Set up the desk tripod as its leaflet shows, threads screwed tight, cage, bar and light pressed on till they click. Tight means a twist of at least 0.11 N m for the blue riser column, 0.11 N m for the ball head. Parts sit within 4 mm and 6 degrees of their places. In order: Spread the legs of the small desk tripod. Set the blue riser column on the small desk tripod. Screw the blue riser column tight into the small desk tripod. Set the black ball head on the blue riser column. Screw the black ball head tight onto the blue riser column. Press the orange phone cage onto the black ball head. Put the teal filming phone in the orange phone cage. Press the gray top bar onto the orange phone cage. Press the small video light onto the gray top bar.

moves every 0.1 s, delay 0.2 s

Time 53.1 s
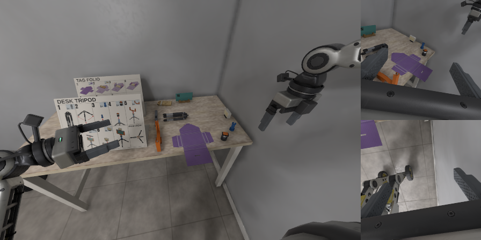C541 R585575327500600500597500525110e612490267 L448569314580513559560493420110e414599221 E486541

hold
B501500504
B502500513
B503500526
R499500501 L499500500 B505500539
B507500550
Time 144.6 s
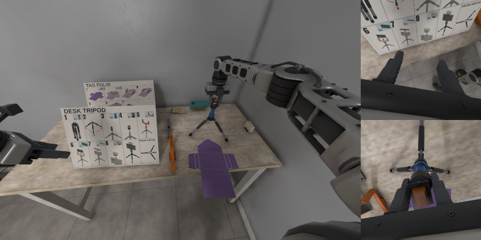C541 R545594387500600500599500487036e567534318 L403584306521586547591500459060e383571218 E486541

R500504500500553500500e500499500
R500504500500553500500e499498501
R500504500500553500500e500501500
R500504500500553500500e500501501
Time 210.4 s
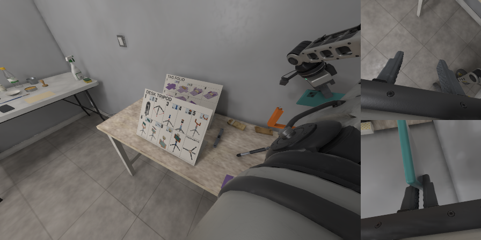C540 R640553357574564479531495595009e598496299 L379585255498586551600500503060e400572167 E460540

R459474476
R459478472498500501500
R461487468498500501500
R464496466e495485479
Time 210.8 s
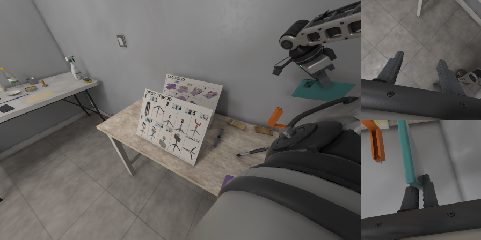C540 R625543349574564479529497596009e596487290 L379585255498586551600500503060e400572167 E460540

R475507473499500500500
R486515484
R494513493
R498505498499500501500
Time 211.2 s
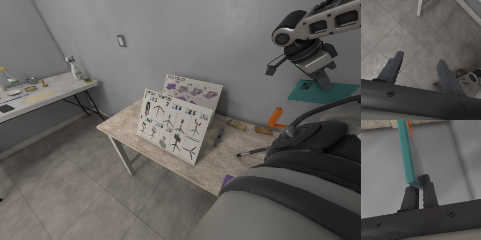C540 R612543336574564479528498596009e595483285 L379585255498586551600500503060e400572167 E460540

hold
hold
R499506499
R499513499
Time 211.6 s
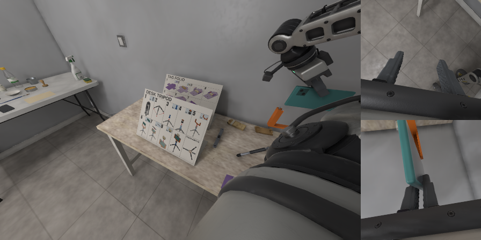C540 R611544335574564479528499596009e595484285 L379585255498586551600500503060e400572167 E460540

R499515499499500500500
R499514499
R500508500
R500503500
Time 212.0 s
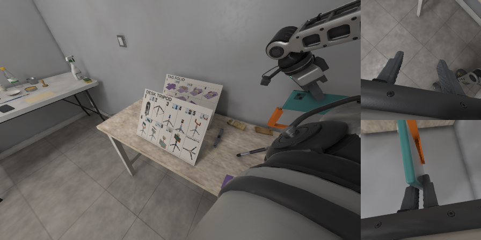C540 R611550335574564478528500596009e596485287 L379585255498586551600500503060e400572167 E460540

hold
hold
R500508499
R500518499
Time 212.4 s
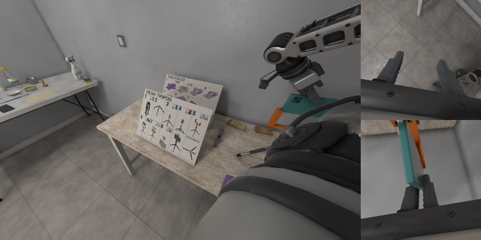C540 R611551335574564478528500596009e596486287 L379585255498586551600500503060e400572167 E460540

R500524500
R499524500
R499521500
R500518499
